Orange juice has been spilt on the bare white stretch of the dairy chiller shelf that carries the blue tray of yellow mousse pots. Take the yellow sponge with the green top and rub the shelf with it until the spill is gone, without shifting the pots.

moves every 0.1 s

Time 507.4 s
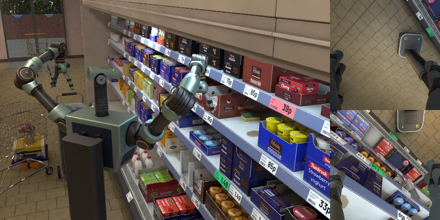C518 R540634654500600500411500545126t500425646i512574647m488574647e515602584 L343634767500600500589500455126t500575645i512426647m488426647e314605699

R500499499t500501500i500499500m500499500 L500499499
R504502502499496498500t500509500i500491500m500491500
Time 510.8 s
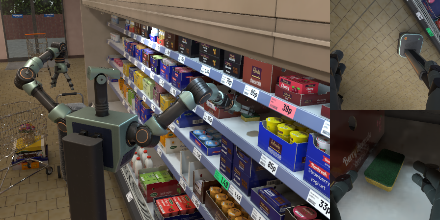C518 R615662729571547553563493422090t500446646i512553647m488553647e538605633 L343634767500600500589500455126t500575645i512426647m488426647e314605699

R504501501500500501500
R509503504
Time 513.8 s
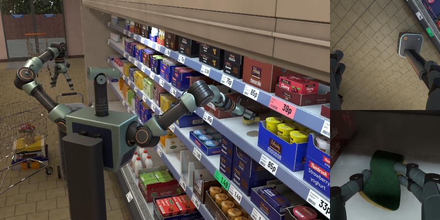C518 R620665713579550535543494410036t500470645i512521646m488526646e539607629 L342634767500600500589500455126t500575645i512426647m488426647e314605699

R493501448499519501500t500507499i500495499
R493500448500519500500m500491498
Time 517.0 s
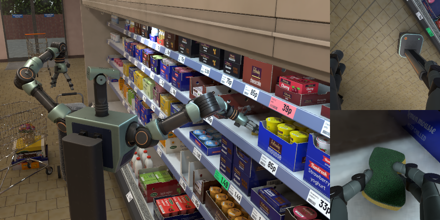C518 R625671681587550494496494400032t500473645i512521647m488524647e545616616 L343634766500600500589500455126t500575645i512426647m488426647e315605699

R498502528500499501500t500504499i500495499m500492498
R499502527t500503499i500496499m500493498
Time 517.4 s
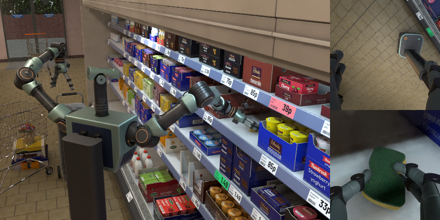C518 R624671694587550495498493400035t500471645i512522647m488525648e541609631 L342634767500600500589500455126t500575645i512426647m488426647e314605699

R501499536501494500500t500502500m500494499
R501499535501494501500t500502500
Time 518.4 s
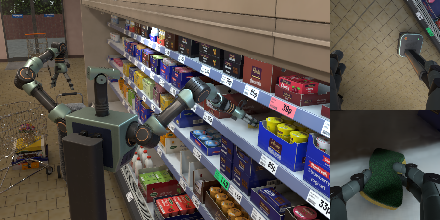C518 R625670706587550502506494400035t500471645i512521646m488525647e537606644 L343634767500600500589500455126t500575645i512426647m488426647e314605699

R500500499t500491501i500514502m500510501
Rt500479501i500528501m500524500
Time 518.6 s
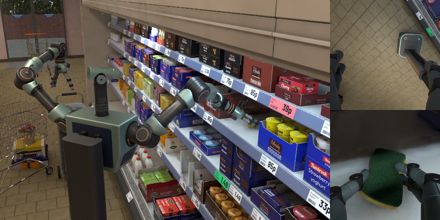C518 R625670706587550502506494400047t500465646i512528648m488530648e537606644 L343634767500600500589500455126t500575645i512426647m488426647e314605699

Rt500477500i500530500m500526499
Rt500480498i500526497m500524497
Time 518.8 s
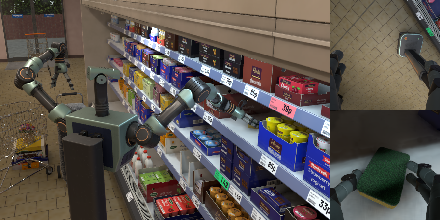C518 R625671706587550502506494400079t500451646i512547648m488547648e537606644 L343634767500600500589500455126t500575645i512426647m488426647e314605699

Rt500489498i500515497m500512498
Rt500497499i500505499m500504499
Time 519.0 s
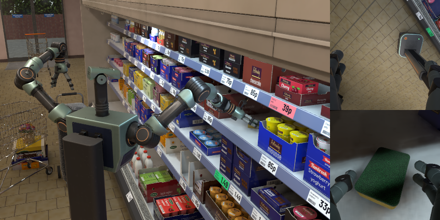C518 R625671706587550502506494400095t500443645i512556646m488555646e537606644 L343634767500600500589500455126t500575645i512426647m488426647e314605699

R499497499i500499500
R495490499500499499500
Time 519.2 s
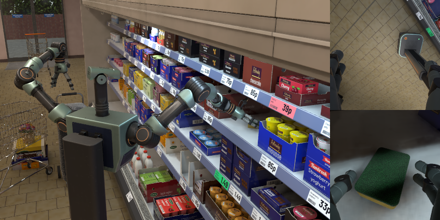C518 R625670706587550502506494400093t500445645i512555646m488554646e537606644 L343634767500600500589500455126t500575645i512426647m488426647e314605699

R490482498500497499500
R479478494500496498500
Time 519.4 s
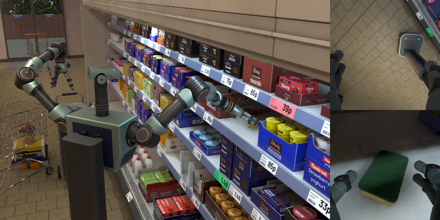C518 R622666706587549504508493401092t500445645i512554646m488554646e536605642 L343634767500600500589500455126t500575645i512426647m488426647e314605699

R468479490500497498500i500499500
R461484488500497498500t500501500
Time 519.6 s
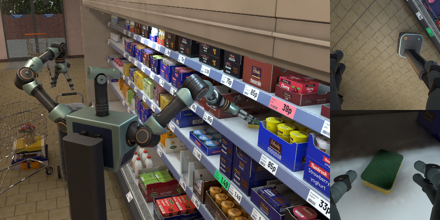C518 R615662704588548506510493401092t500445645i512554646m488554646e534601636 L343634767500600500589500455126t500575645i512426647m488426647e314605699

R458489488500497498500
R458493487501497499500
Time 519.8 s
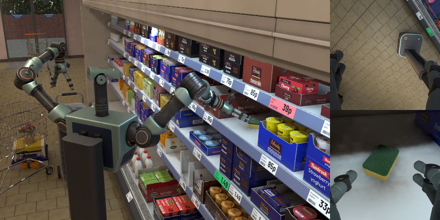C518 R606660702588546508513493401092t500445645i512554646m488554646e531599631 L342634767500600500589500455126t500575645i512426647m488426647e314605699

R460492488501497499500
R468493489
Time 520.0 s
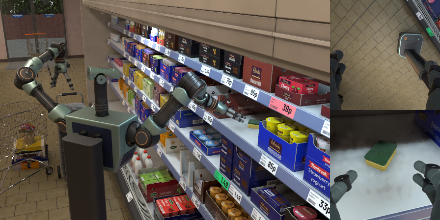C518 R600659700588546510514494401091t500445645i512554646m488554646e529596626 L343634767500600500589500455126t500575645i512426647m488426647e314605699

R476494491500498499500
R487497495
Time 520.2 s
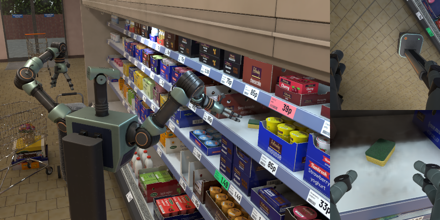C518 R594658698589545512516494401091t500445645i512554646m488554646e527595623 L343634767500600500589500455126t500575645i512426647m488426647e314605699

hold
hold
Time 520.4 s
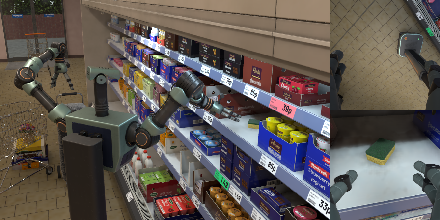C518 R593658698589545512516494401091t500445645i512554646m488554646e526594623 L342634767500600500589500455126t500575645i512426647m488426647e314605699

hold
hold
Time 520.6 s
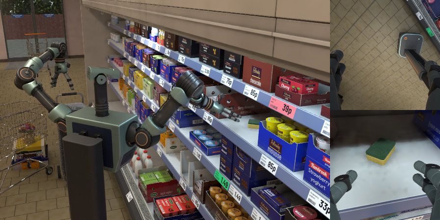C518 R593658699589545512516494401091t500445645i512554646m488554646e526594623 L343634767500600500589500455126t500575645i512426647m488426647e314605699

hold
R499498497
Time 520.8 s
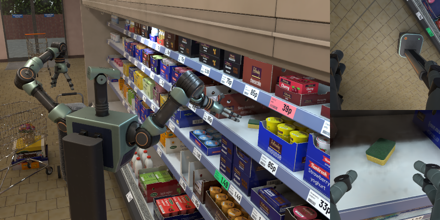C518 R594658699589545512516494401091t500445645i512554646m488554646e526594623 L343634767500600500589500455126t500575645i512426647m488426647e314605699

R499498496
hold
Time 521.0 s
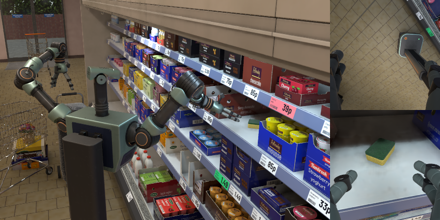C518 R593658698589545512516494401091t500445645i512554646m488554646e526595622 L343634767500600500589500455126t500575645i512426647m488426647e314605699

R500499498
hold
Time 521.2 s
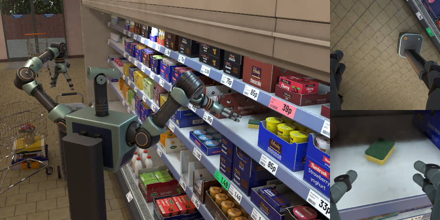C518 R593658698588545512516494401091t500445645i512554646m488554646e526595622 L343634767500600500589500455126t500575645i512426647m488426647e314605699

hold
hold
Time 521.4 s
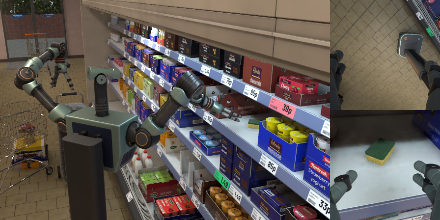C518 R593658698588545512516494401091t500445645i512554646m488554646e526595622 L343634767500600500589500455126t500575645i512426647m488426647e314605699

hold
hold
